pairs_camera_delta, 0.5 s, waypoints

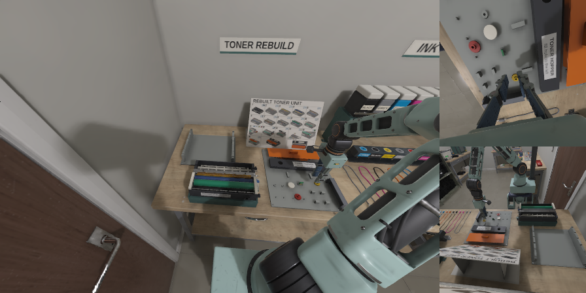R 473 145 710, 9 72 69, 8 -69 71, 26. Base. Camera 1559, 0 -71 -70

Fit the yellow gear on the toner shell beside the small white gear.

position x=+29 y=-3 z=+2 rotation rx=-0.8 ry=+6.8 rz=-7.4 | base forward=+0 left=+0 turn_left=+0.0
